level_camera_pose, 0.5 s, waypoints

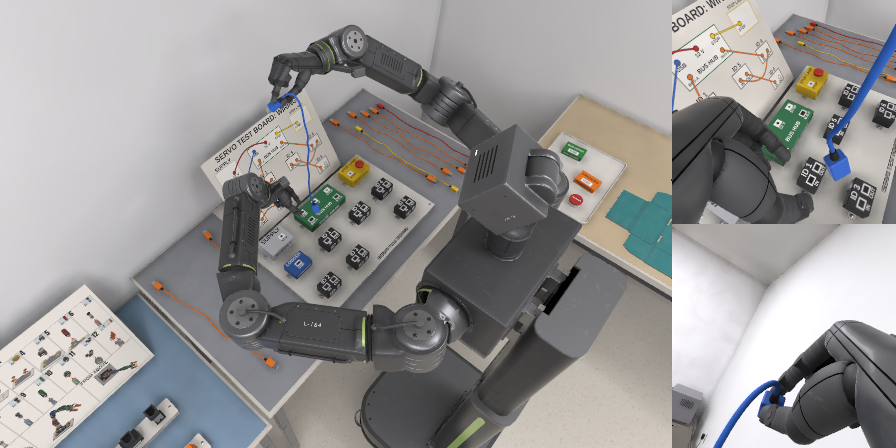R -123 645 714, -52 52 -68, -53 -82 -23, 3, tips 13 27 104, 13 46 106, 6 38 52, -8 36 47, -18 35 43. L -111 987 704, 60 79 -14, 14 -27 -95, 19, tips 12 -17 104, 13 -61 105, 6 -37 62, -8 -34 55, -17 -33 50. Base. Camera 2067, -1 84 55, 100 2 0
R469661429448552432447418477003t500500500i500500500m500500500r500500500l500500500 L472747426560579486514473405019t500500500i500500500m500500500r500500500l500500500 B500500500

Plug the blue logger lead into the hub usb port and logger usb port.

R469661429449552432447418477000t503519493i504481491m500499500r500499500 L482747427568570478512460409019m500501500
